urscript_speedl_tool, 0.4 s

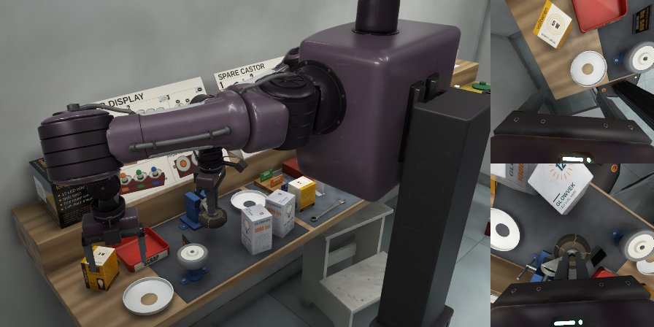R -96 695 1051, 0 100 0, -26 0 -97, 12. L -286 656 781, 1 100 0, 96 0 27, 97. Base. Camera 810, 0 47 88, 100 1 0

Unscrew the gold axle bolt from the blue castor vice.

speedl(in_tool([0.001, -0.001, 0.000, -0.01, 0.00, -2.15]), a=5) # right
rq_move(255) # right
speedl(in_tool([0.000, 0.000, 0.000, 0.00, 0.00, 0.00]), a=5) # left
rq_move(30) # left
set_base([0.000, 0.000, 0.000])
